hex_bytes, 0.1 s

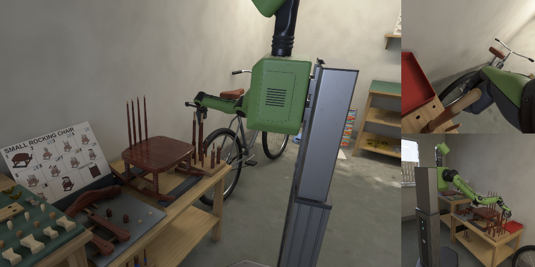R 14 612 1605, 1 100 7, 12 -7 99, 19, tips 15 30 124, 24 63 126, 6 64 125, -10 40 66. Base. Camera 838, 1 39 92, 100 -3 0

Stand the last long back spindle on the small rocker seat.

800800800800800800E4E8018108008007EB8008007ED800800800800800800800
